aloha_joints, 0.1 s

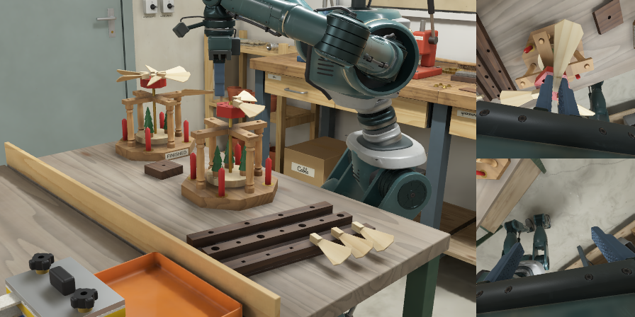R joints 160 66 -119 110 -52 115 -134, 304 -326 360, 0 0 -100, 0 -100 0, 110. L joints 112 53 -90 101 -73 104 44, 437 255 243, 0 0 -100, -11 -99 0, 11. Torso joints 364. Base. Camera 607 1489 500, -16 -93 -32, -99 17 1
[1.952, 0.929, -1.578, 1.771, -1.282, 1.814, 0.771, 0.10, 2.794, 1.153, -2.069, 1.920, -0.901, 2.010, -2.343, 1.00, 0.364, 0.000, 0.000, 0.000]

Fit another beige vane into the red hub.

[1.941, 0.931, -1.584, 1.785, -1.296, 1.805, 0.777, 0.00, 2.794, 1.153, -2.069, 1.920, -0.901, 2.011, -2.343, 1.00, 0.364, 0.000, 0.000, 0.000]
